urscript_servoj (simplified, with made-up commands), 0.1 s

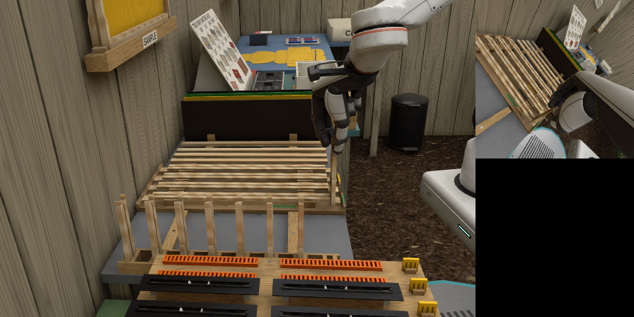R joints -19 -8 123 -67 95 81, 446 -13 161, -7 -5 -100, 18 -98 3, 20, tips 22 46 176, 32 80 175, 9 93 178, -14 61 80, -31 59 72. Torso joints 402. Base. Camera 703 847 537, -5 -91 -42, -100 8 -5
servoj([-0.3388, -0.1348, 2.1431, -1.1709, 1.6557, 1.4210])
rq_move(218)
set_thumb([0.022, 0.046, 0.176])
set_index([0.032, 0.080, 0.175])
set_middle([0.009, 0.093, 0.178])
set_ring([-0.014, 0.061, 0.080])
set_little([-0.031, 0.059, 0.072])
set_torso([0.402])
set_base([0.000, 0.000, 0.0000])

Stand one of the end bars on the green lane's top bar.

rq_move(199)
set_thumb([0.022, 0.040, 0.176])
set_index([0.033, 0.088, 0.177])
set_middle([0.009, 0.097, 0.178])
set_ring([-0.014, 0.059, 0.084])
set_little([-0.031, 0.058, 0.074])
